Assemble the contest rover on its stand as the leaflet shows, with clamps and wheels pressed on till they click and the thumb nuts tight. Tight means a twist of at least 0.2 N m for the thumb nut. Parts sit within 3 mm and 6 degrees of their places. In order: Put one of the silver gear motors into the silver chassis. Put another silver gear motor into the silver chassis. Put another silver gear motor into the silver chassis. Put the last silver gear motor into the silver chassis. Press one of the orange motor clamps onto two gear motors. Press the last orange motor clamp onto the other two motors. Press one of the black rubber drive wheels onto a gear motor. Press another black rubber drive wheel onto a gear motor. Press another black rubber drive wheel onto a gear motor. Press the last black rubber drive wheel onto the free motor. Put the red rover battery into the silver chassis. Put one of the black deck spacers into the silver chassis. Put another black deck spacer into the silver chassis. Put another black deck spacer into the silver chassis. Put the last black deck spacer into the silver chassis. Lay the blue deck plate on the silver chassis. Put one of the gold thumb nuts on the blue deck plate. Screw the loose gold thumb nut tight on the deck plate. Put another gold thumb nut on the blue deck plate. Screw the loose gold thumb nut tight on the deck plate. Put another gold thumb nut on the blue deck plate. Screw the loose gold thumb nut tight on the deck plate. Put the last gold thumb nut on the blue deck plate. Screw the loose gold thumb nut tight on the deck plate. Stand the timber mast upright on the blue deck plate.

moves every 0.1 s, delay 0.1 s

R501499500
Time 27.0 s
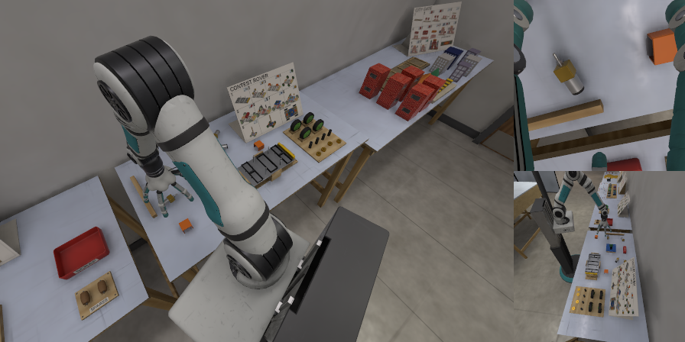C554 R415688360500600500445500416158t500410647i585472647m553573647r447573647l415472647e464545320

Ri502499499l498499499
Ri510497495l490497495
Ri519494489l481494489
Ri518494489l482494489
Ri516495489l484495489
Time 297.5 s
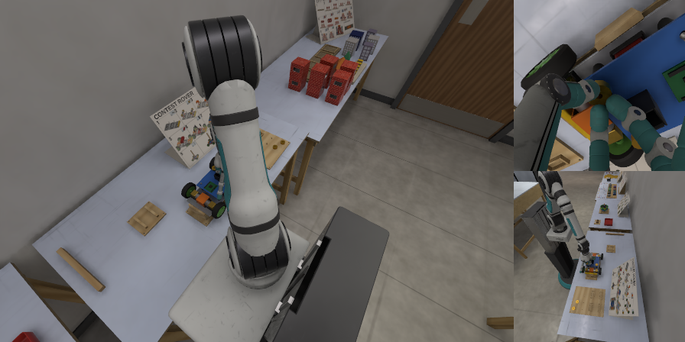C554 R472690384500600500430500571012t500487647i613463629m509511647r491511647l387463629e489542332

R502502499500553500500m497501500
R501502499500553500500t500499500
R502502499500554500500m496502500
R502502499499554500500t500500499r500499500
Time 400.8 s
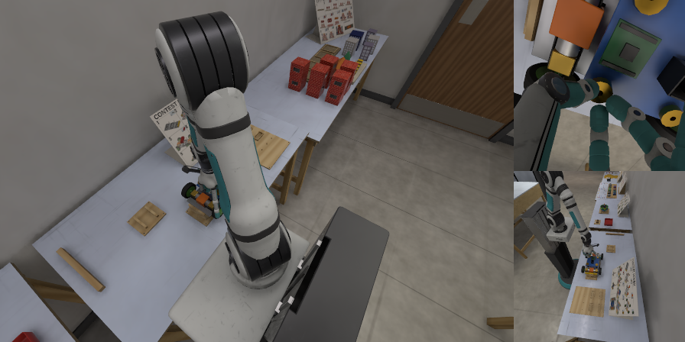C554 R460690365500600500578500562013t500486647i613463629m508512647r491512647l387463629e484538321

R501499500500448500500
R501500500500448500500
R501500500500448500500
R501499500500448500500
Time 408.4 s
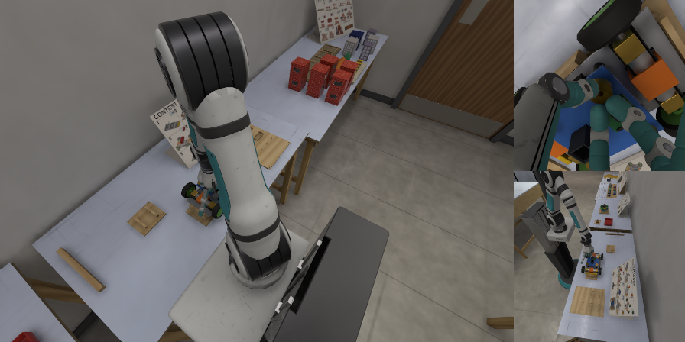C554 R460690365500600500412500547013t500486647i613463629m509512647r492511647l387463629e484538322

R501500499500447500500
R501500500500448500500
R501499500500448500500
R500499500500448500500
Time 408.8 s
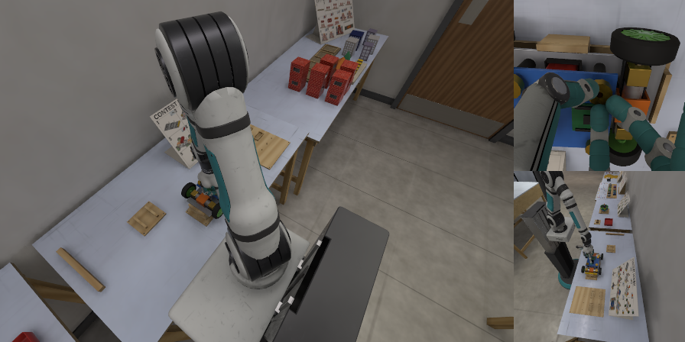C554 R460690365500600500405500469013t500486647i613463629m509512647r492511647l387463629e484538322

R500499500500448500500
R501500500500448500500
R501500499500448500500
R501499499500448500500
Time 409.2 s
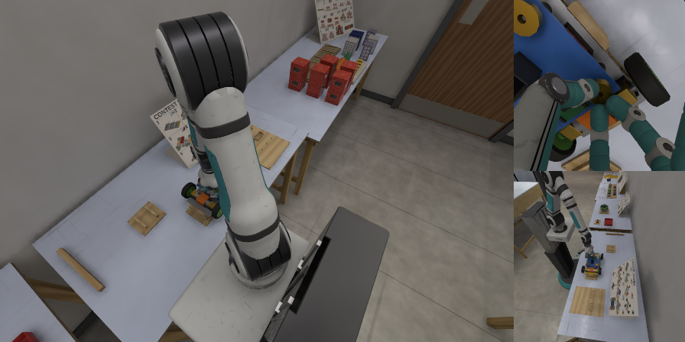C554 R460690365500600500455500411013t500486647i613463629m509512647r492511647l387463629e484538322

R501499500500447500500
R501499500500448500500
R501502500500462500500
R501505499500483500500
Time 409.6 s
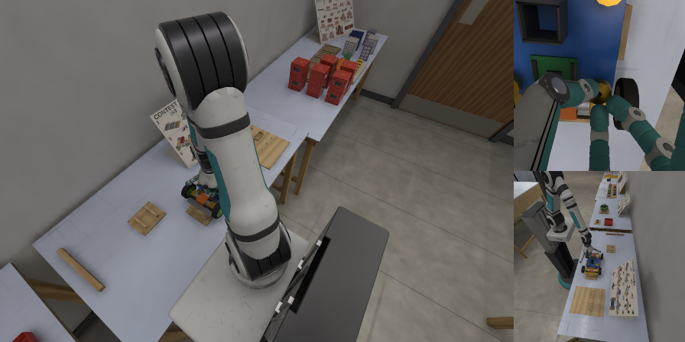C554 R460690365500600500524500403013t500486647i613463629m509512647r492511647l387463629e483538322

R501505500500510500500
R501502500501535500500
R501502500501549500500m499500500
R501502500500553501500r499500500
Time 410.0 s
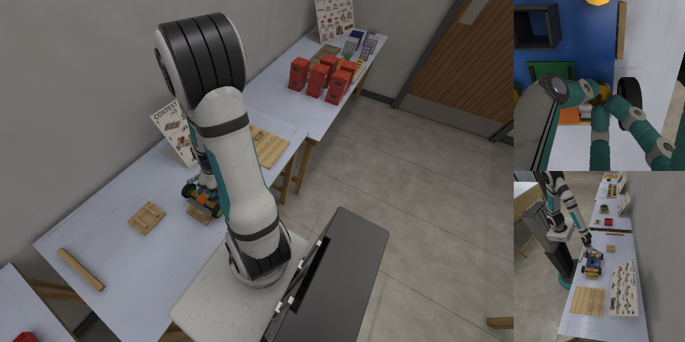C554 R460691365500600500485500401013t500486647i613463629m509512647r493512646l387463629e483538323

R501502500500554501500
R501502500500554500500
R501502500500553500500r499499501
R501502500500553500500
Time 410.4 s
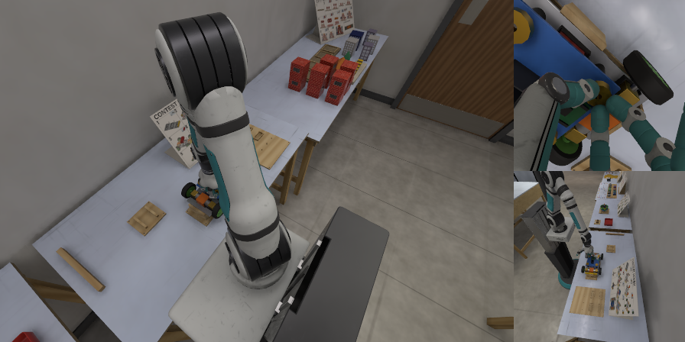C554 R460691365500600500419500441013t500486646i613463629m509512647r492512646l387463629e483538323

R501502501500554500500
R501502501500554500500
R501502500500554500500r498499500
R502502500500554500500m498499499
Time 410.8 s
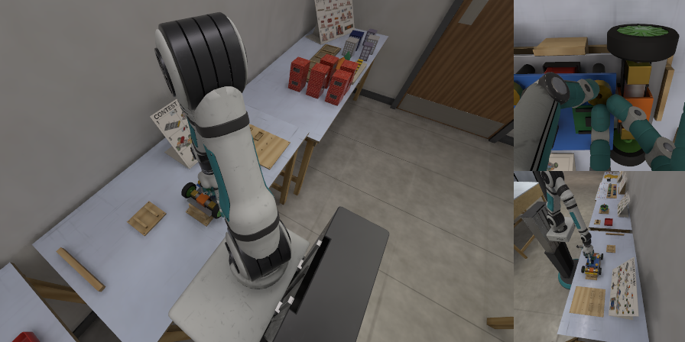C554 R460691365500600501401500517012t500486646i613463629m509511647r493512647l387463629e483538323

R502502500499553500500r497499500
R502502500499553500500
R502502500500554500500m497499500
R502502500500554500500r497499501
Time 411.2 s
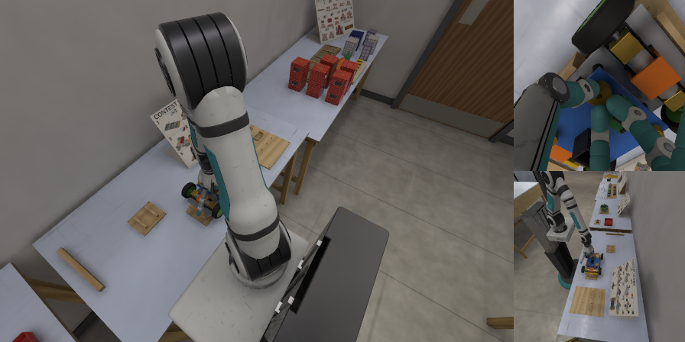C554 R460691365500600500443500582012t500486646i613463629m509511647r492511646l387463629e483538323

R502502500500553500500
R502502499500553500500m497500499
R502502499499554500500
R502502499499554500500m497500499
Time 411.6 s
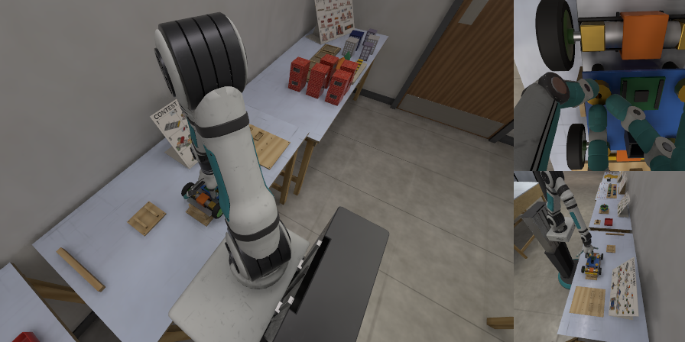C554 R460691365500600500519500598013t500486647i613463629m509511647r490511647l387463629e483538323

R502502499500554500500
R502502499500554500500t500501500r500501500
R501502499499553500500m497500499
R501502499499553500500
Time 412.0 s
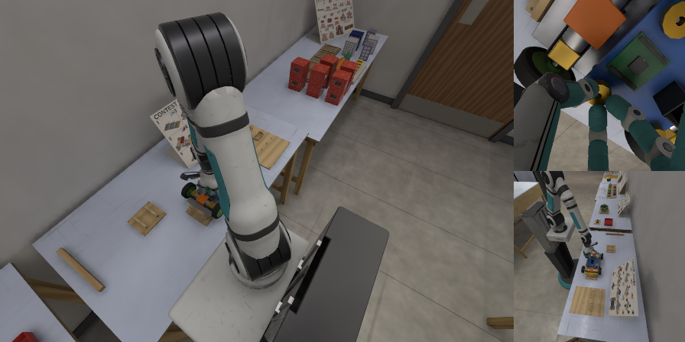C554 R460691365500600500583500556012t500486647i613463629m509511647r490511647l387463629e483539323

R501502499500554500500m497500499r501501500
R501502499500554500500
R501502499500554500500
R501502499500554500500r502500501
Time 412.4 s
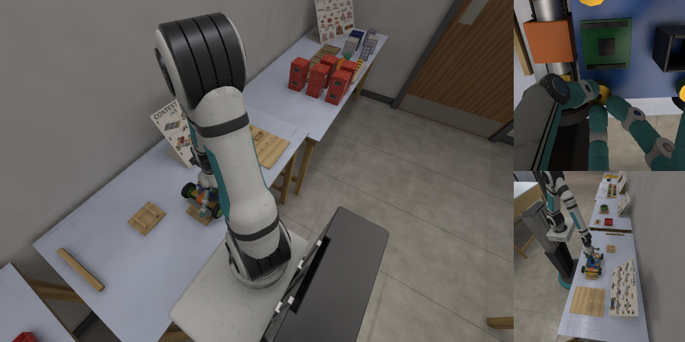C554 R460691365500600500598500479012t500486647i613463629m508511646r491511647l387463629e483539323

R501502499500553500500
R501502499500547500500
R501502500500527500500t500499501
R501502500500509500500m500499500r500501500
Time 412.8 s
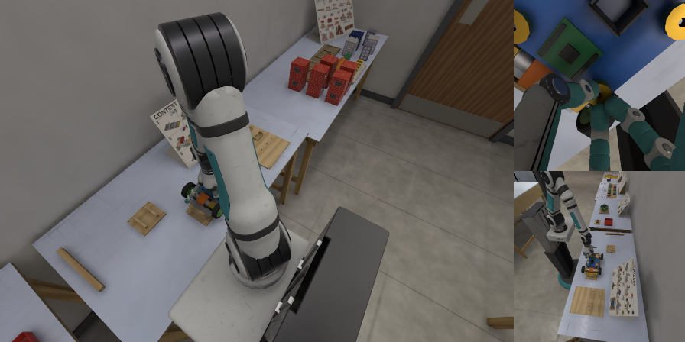C554 R460691365500600500568500426011t500486647i613463629m507512646r493511647l387463629e483538323

hold
Rm501499500
R501501500r499500500
R501499500
R501497500500494500500
R501497500500475500500t500498500
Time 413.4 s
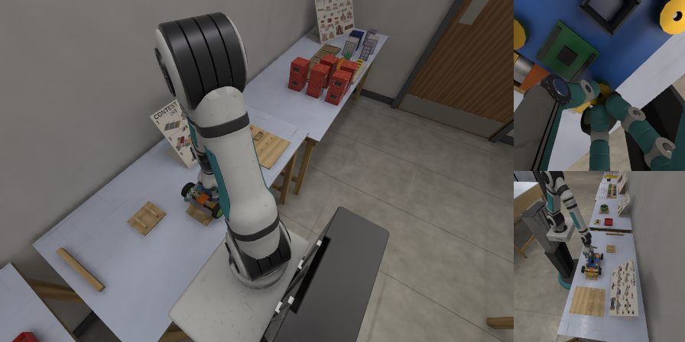C554 R460690365500600500570500428012t500486647i613463629m508511647r492512647l387463629e483538322

R501498500500457500500t500500499
R501499500500449500500
R501499500500447500500
R501499500500448500500
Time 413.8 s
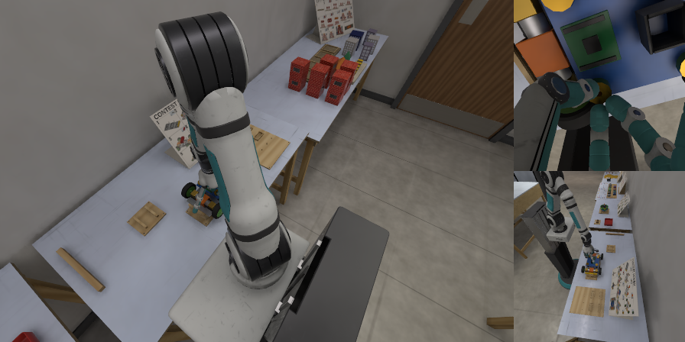C554 R460690365500600500600500492012t500486646i613463629m508511647r492512647l387463629e484538322

R501500499500448500500
R501500499500448500500
R501500500500448500500
R500499500500448500500
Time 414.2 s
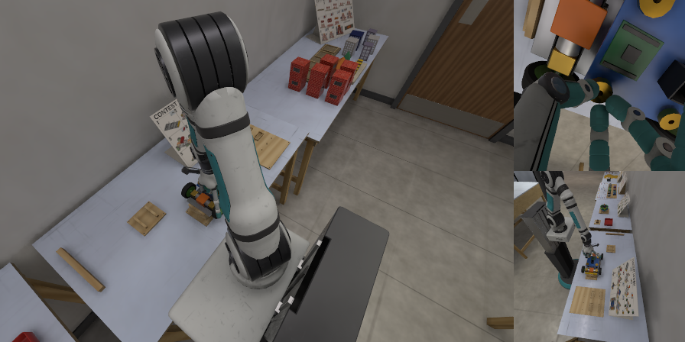C554 R460690365500600500576500565012t500486646i613463629m508511647r492512647l387463629e484538322

R500499500500447500500
R501500500500447500500
R501500500500448500500
R501499500500448500500
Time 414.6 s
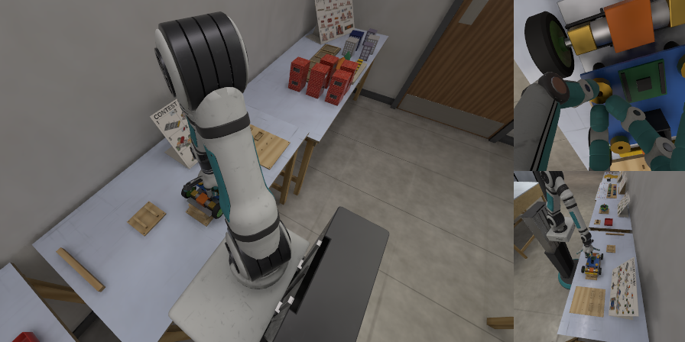C554 R460690365500600500506500600012t500486646i613463629m508511647r492512647l387463629e484538322

R501499500500448500500
R501500499500448500500
R501500499500448500500
R501499500500448499500
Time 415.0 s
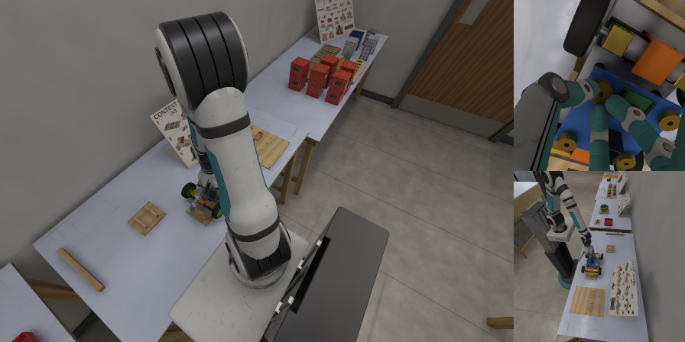C554 R460690365500600500434500575012t500486646i613463629m508511647r492512647l387463629e484538322

R501499500500448499500
R500500500500447500500
R500500500500447500500
R501499500500448500500
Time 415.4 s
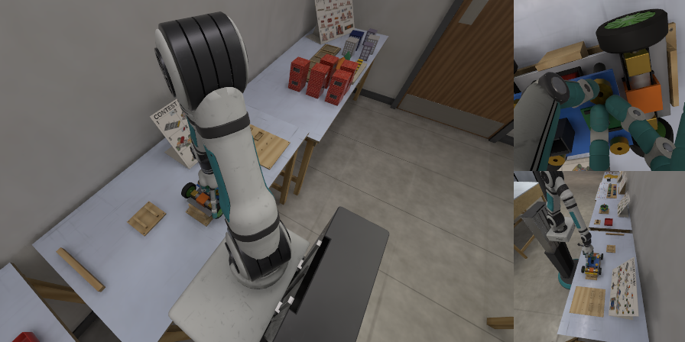C554 R460690365500600500400500504012t500486646i613463629m508511647r492512647l387463629e484538322

R501499499500448500500
R501499499500448500500
R501500500500448500500
R501500500500448500500
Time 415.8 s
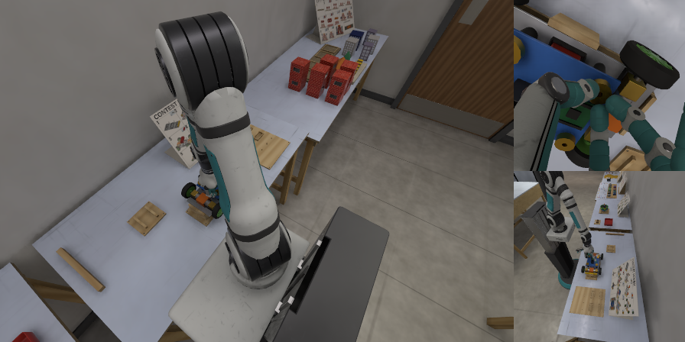C554 R460690365500600500427500432012t500486646i613463629m508511647r492512647l387463629e484538322

R501499500500448500500
R500499499500448500500
R500499499500448500500
R501500500500449500500
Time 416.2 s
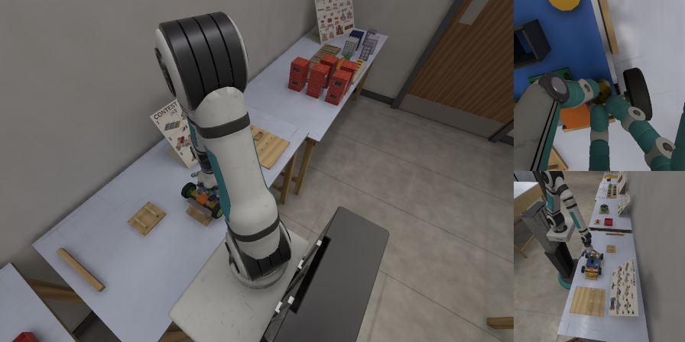C554 R460690365500600500497500400012t500486646i613463629m508511647r492512647l387463629e484538322

R501502500500465500500
R501505500500488500500
R501504500500516500500
R501502500501539500500
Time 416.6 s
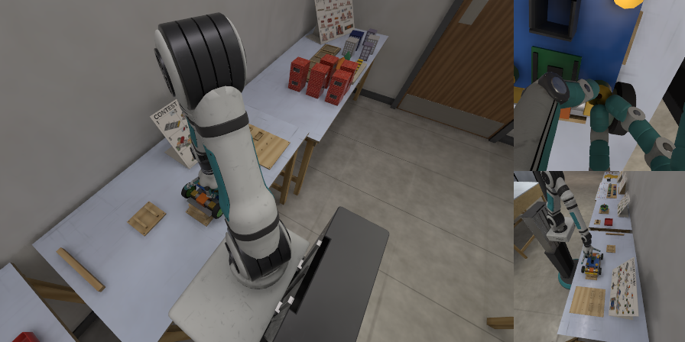C554 R460691365500600500518500402012t500486646i613463629m509511646r492512646l387463629e483539323

R501502500501550500500m499501500
R501502500500553500500
R501502500500554500500
R501502500500554500500t500500501
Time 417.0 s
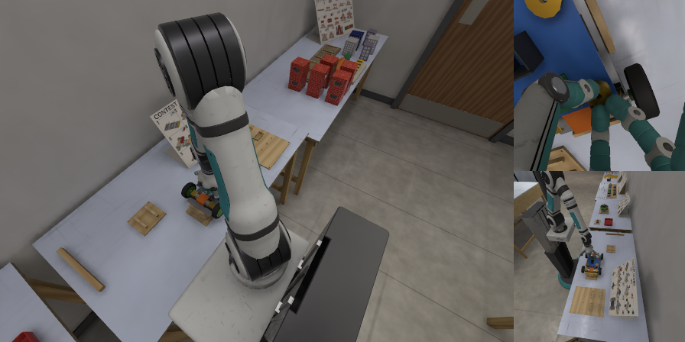C554 R460691365500600500444500417012t500486646i613463629m509511646r493512646l387463629e483539323

R501502500500553500500
R501502500500553500500m499502501r498499501
R501502500500554500500t500499501
R501502500500554500500r497498500
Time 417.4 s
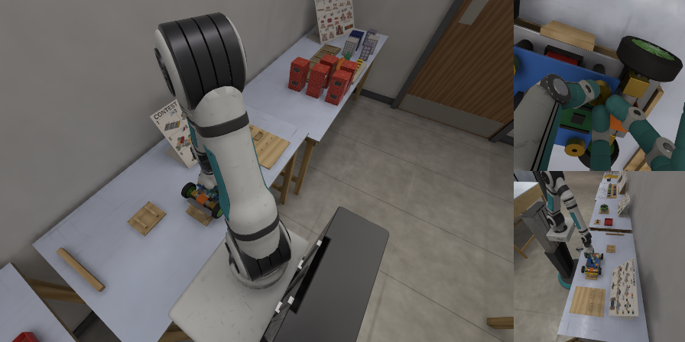C554 R460691365500600500402500481012t500487647i613463629m508511647r493512647l387463629e483539323

R501502500500554500500
R502502500500554500500t500498500
R502502500500553500500r498498500
R501502500500553500500
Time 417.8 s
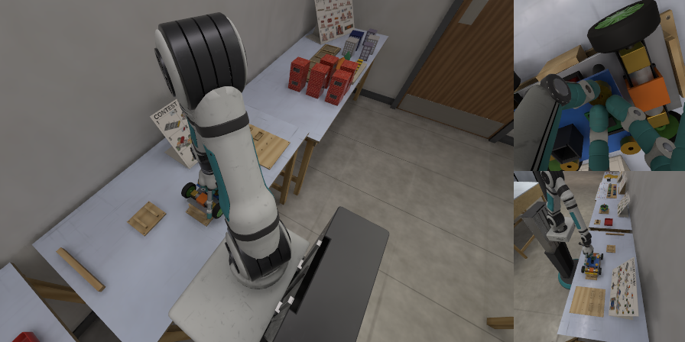C554 R460691365500600500418500557013t500486647i613463629m509512647r491511647l387463629e483538323

R501502500500554500500r499499500
R502502500500554500500t500501500
R502502500500553500500t500501500
R502502499500553500500
